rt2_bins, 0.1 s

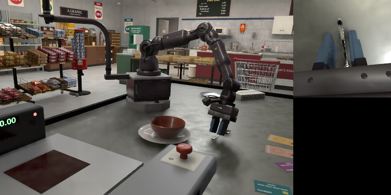R 470 122 18, 13 -32 -94, -93 -37 0, 24. Camera 1189 -415 360, -92 31 -25, 32 95 3

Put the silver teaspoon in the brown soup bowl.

0 128 127 126 128 128 128 200
